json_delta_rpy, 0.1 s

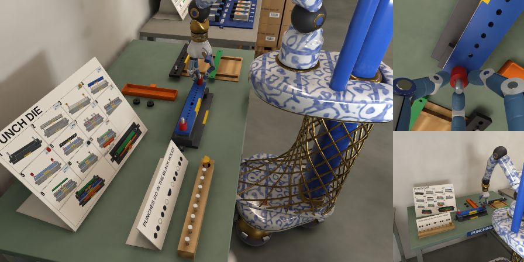R 417 67 920, -1 0 -100, 100 -1 -1, 26, tips 0 -21 147, 19 11 146, -17 10 147. Base. Camera 227 1063 1530, 15 -73 -66, -98 -20 0

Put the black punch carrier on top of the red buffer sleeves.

{"arm": {"position": {"x": 3.9, "y": -6.7, "z": 13.7}, "grip": 0.34, "thumb": {"thumb_x": 0.0, "thumb_y": -5.9, "thumb_z": 0.0}, "index": {"index_x": 5.3, "index_y": 2.9, "index_z": 0.5}, "middle": {"middle_x": -4.8, "middle_y": 2.9, "middle_z": 0.0}}}
